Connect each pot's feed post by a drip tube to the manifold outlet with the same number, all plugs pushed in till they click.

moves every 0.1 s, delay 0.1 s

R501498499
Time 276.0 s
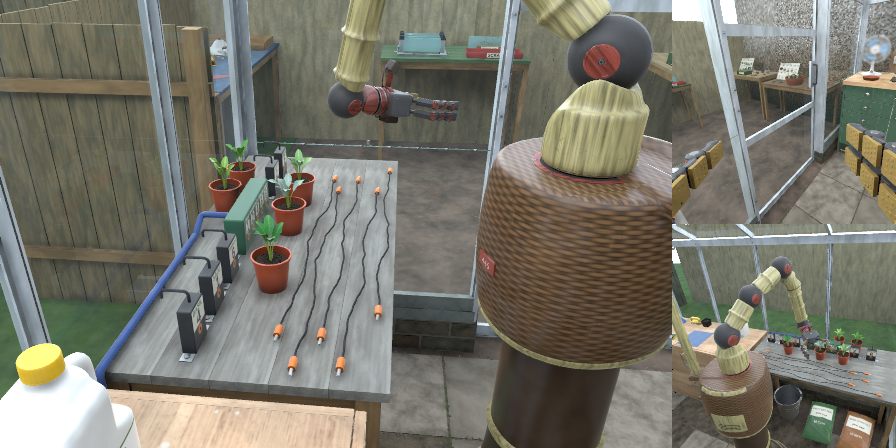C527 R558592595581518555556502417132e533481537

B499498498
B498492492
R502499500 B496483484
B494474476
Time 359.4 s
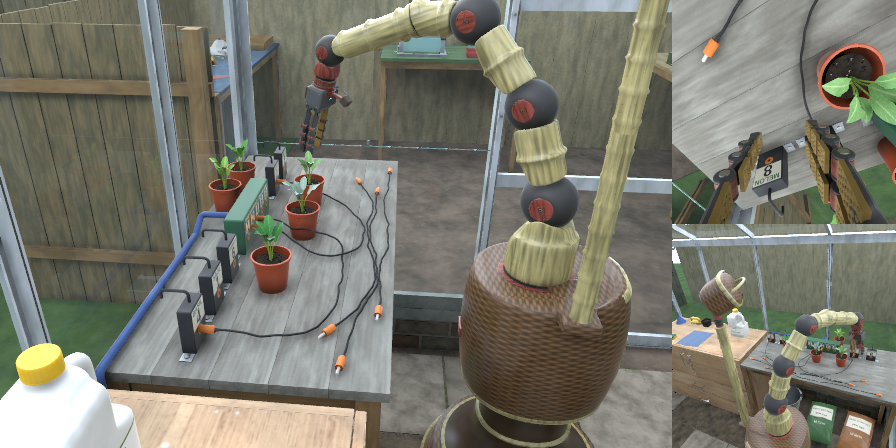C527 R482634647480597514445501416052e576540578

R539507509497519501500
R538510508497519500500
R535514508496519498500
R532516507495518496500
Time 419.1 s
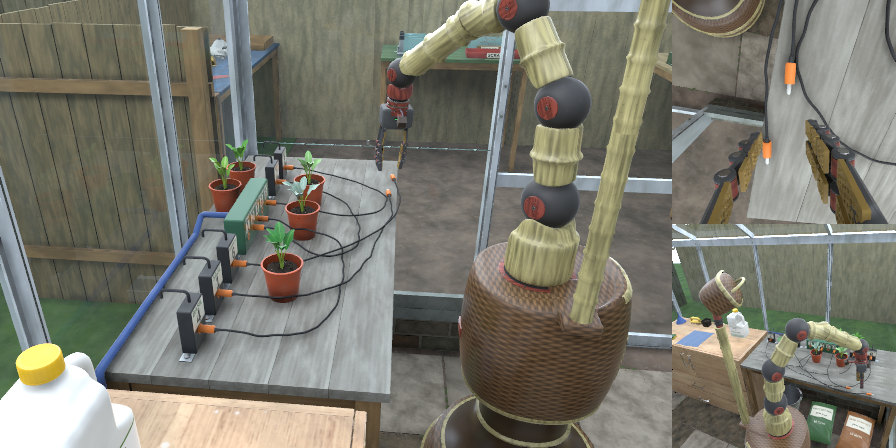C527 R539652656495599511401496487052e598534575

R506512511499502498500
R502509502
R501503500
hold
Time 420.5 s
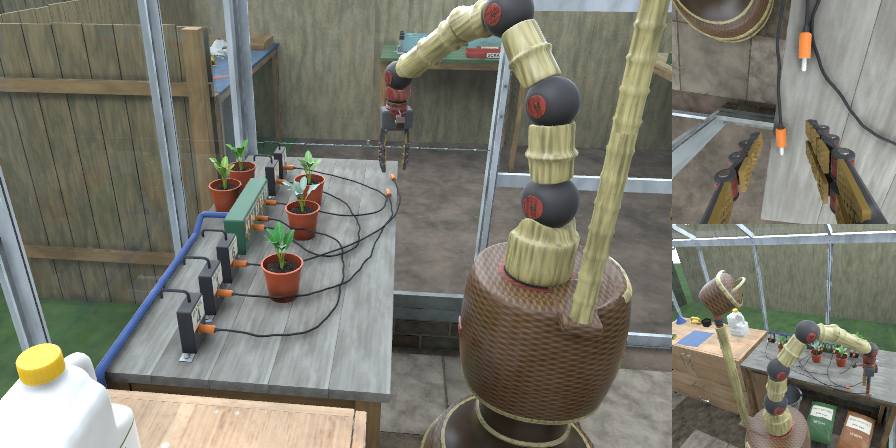C527 R542657663499600507400500491052e595538583

R504517501
R502513500
R501511499
R501510499
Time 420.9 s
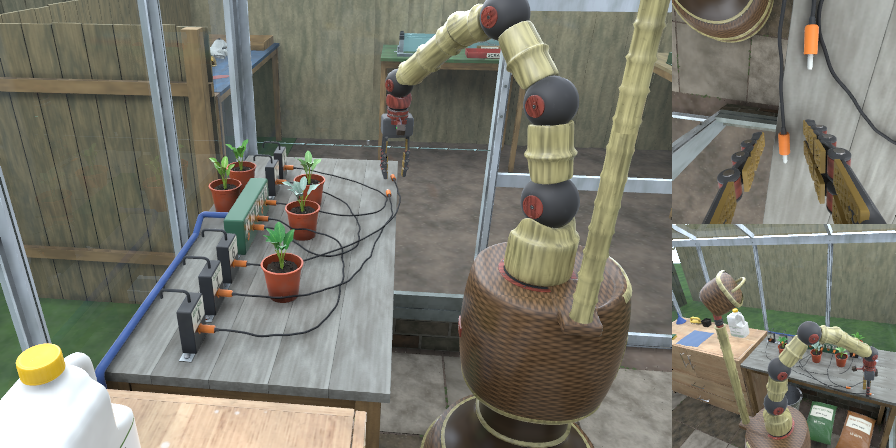C527 R543664664500600507400500492043e593540585

R501508499
R501504499
hold
R501500499500500500471
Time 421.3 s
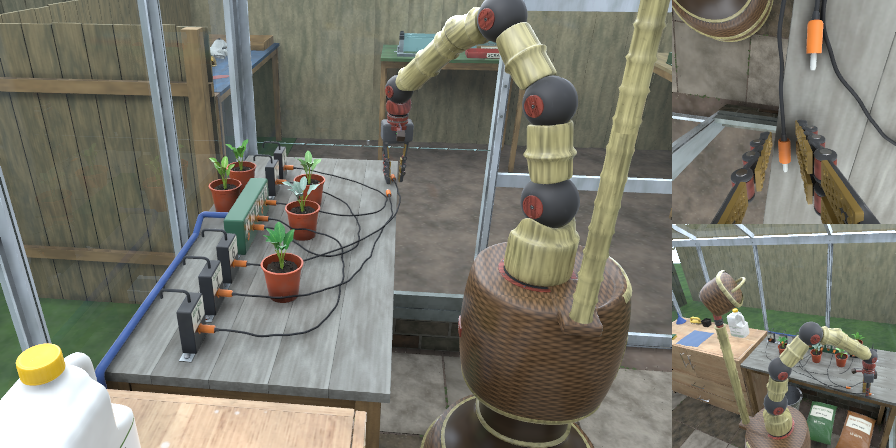C527 R543667664499600507400500492029e593541587

hold
hold
hold
hold
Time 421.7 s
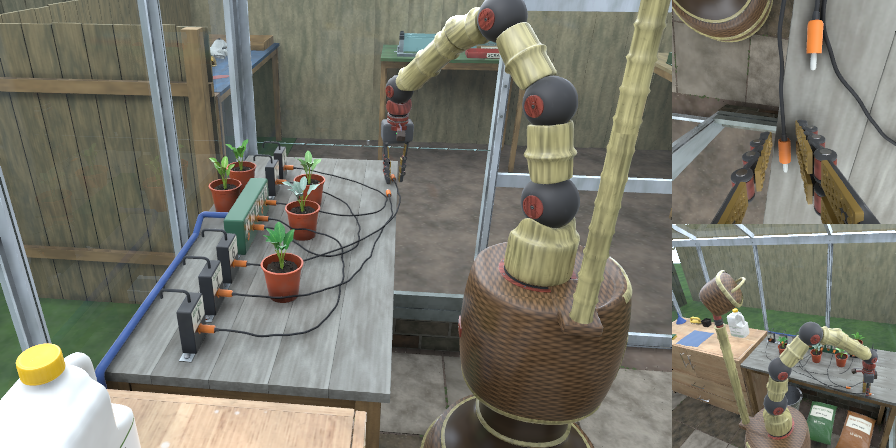C527 R543667664499600507400500492028e592541587

R501500499
hold
hold
hold
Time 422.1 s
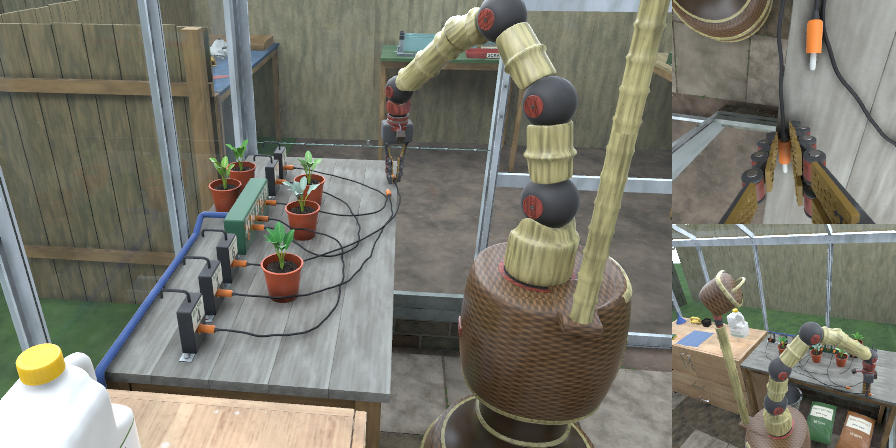C527 R543668664499600507400500492013e592541587

hold
hold
hold
hold
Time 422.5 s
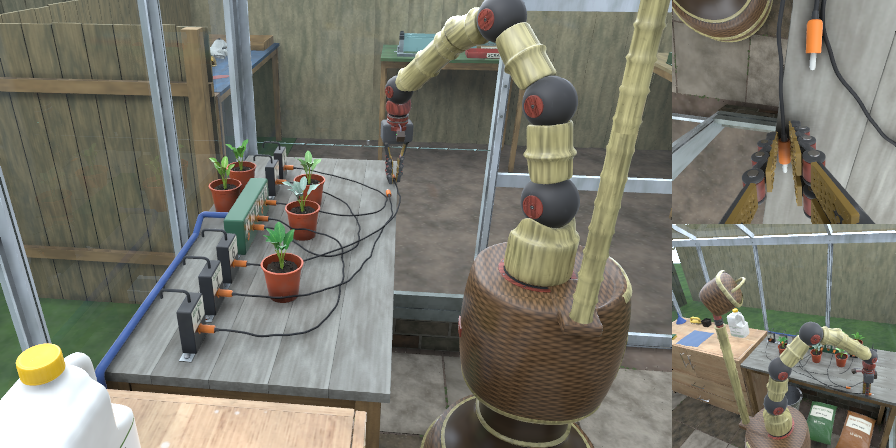C527 R543668664499600507400500492013e592541587

hold
R500488498
R498476496501499501500
R489471489505495504500
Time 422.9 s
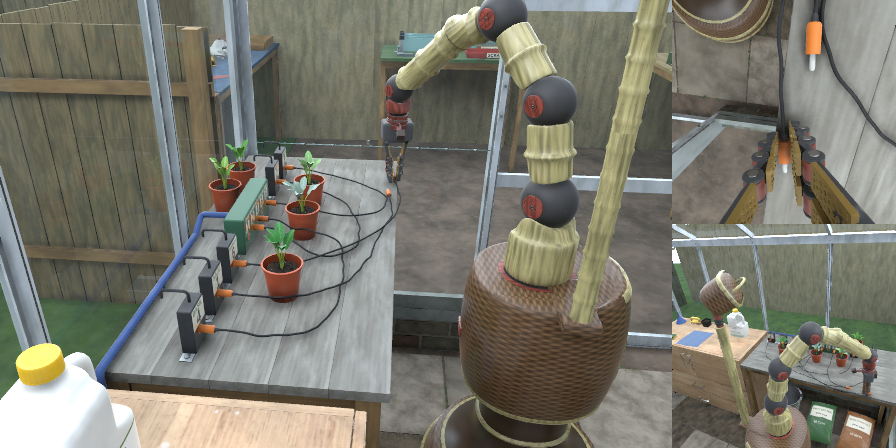C527 R542665664499600507400500492013e593540586

R481475481508491507500
R476483477510488508500
R476488478510487508500
R477492478510486508500
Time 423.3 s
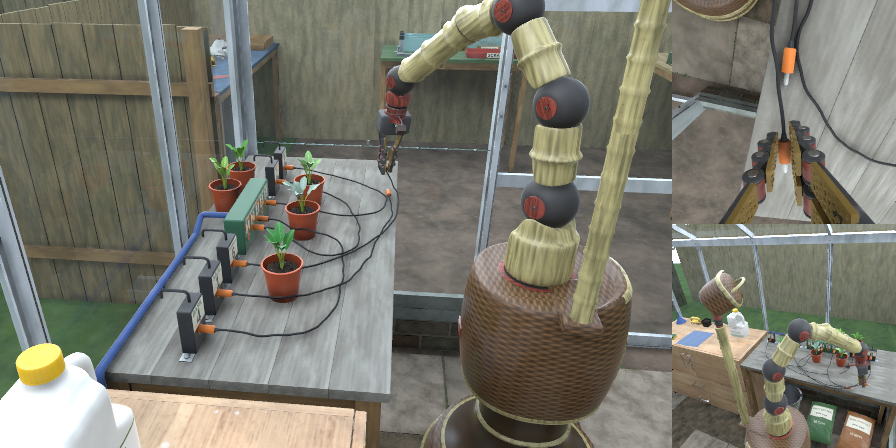C527 R534656656489598518403493478013e597535575

R477493478510486509500
R477492478510486509500
R477492477510486508500e507494483
R476493474509485506500
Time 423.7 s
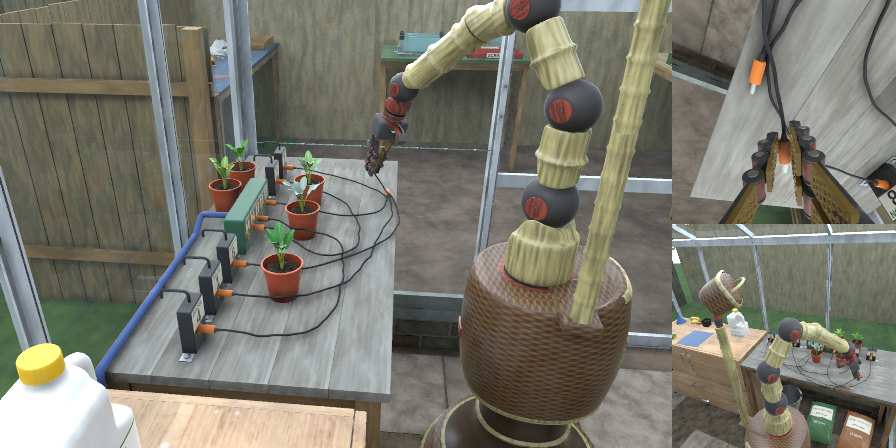C527 R524654648473592529411487457013e602532565

R475493471508484504500
R475495466506483501500
R476495462504482499500
R478495460503481498500
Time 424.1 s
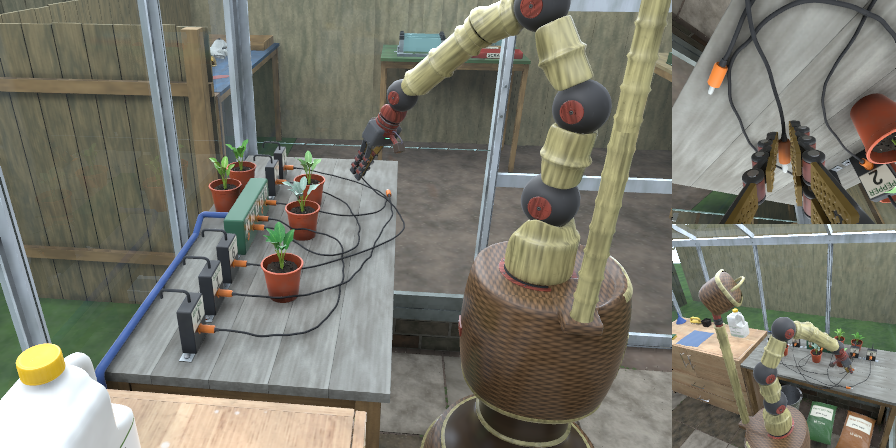C527 R513652635462587531424490436013e604531559

R481496459503481497500
R483497458503482497500
R484498458502482496500
R485498461500483493500
